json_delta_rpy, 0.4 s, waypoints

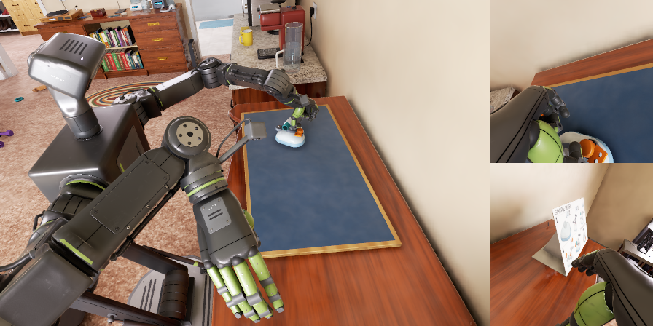R 423 -388 1218, 35 -14 -93, 15 -97 20, 96, tips 15 -12 123, 21 106 124, 4 106 125, -13 107 122, -28 104 102. L 620 237 1042, 3 1 -100, -85 -53 -3, 24, tips 16 -20 106, 17 -74 108, 6 -44 73, -10 -39 64, -22 -40 58. Base. Camera 422 -602 1619, -2 75 -66, 100 -4 -9

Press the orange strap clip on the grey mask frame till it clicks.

{"right": {"position": {"x": 0.8, "y": -2.2, "z": -1.1}, "rotation": {"roll": 0.1, "pitch": 0.0, "yaw": 0.0}, "thumb": {"thumb_x": 0.0, "thumb_y": 0.1, "thumb_z": 0.0}}, "left": {"position": {"x": 0.4, "y": -1.9, "z": 0.6}, "rotation": {"roll": 0.0, "pitch": -0.2, "yaw": -0.2}, "thumb": {"thumb_x": -0.1, "thumb_y": 0.9, "thumb_z": 0.1}, "index": {"index_x": -0.8, "index_y": -0.3, "index_z": -0.3}, "middle": {"middle_x": 0.0, "middle_y": 0.1, "middle_z": 0.0}, "ring": {"ring_x": 0.0, "ring_y": -0.7, "ring_z": 1.4}, "little": {"little_x": 0.5, "little_y": 0.5, "little_z": 1.4}}, "base": {"forward": 0.1, "left": -0.1, "turn_left": 0.0}}
